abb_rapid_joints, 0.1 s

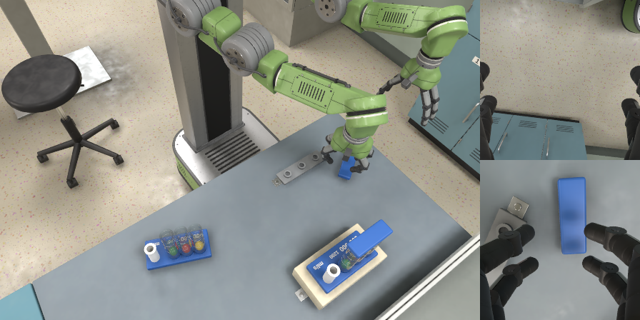R joints -14 27 40 31 57 -126 32, 593 -16 67, -11 19 -98, 88 48 0, 45, tips 19 -31 146, 18 31 147, -18 31 147, -18 -31 147. L joints 6 8 53 51 127 141 124, 574 240 97, 3 -2 -100, -100 -7 -3, 126, tips 18 74 147, 18 -74 147, -18 -74 147, -18 74 147. Torso joints 704. Camera 863 -557 867, -45 33 -83, 59 81 0
T_ROB_R: MoveAbsJ [-14.0,27.3,39.6,31.1,56.7,-126.0,32.0], vmax, fine, tool0;
T_ROB_R: g_MoveTo 45.4;
T_ROB_R: Set_thumb [18.6,-30.8,146.5];
T_ROB_R: Set_index [18.4,30.6,146.7];
T_ROB_R: Set_middle [-18.4,30.8,146.7];
T_ROB_R: Set_ring [-18.4,-30.8,146.8];
T_ROB_L: MoveAbsJ [5.7,8.0,52.7,50.6,126.7,141.2,123.8], vmax, fine, tool0;
T_ROB_L: g_MoveTo 126.1;
T_ROB_L: Set_thumb [18.4,74.0,146.6];
T_ROB_L: Set_index [18.4,-74.1,146.5];
T_ROB_L: Set_middle [-18.4,-74.1,146.5];
T_ROB_L: Set_ring [-18.4,74.1,146.5];
Set_torso [703.7];

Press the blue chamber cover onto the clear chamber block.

T_ROB_R: MoveAbsJ [-16.8,32.2,33.2,29.5,52.9,-120.5,28.8], vmax, fine, tool0;
T_ROB_R: g_MoveTo 45.5;
T_ROB_R: Set_thumb [18.6,-30.9,146.5];
T_ROB_R: Set_index [18.4,30.7,146.7];
T_ROB_R: Set_middle [-18.4,30.6,146.7];
T_ROB_R: Set_ring [-18.4,-30.5,146.7];
T_ROB_L: MoveAbsJ [5.7,8.0,52.8,50.6,126.7,141.3,123.7], vmax, fine, tool0;
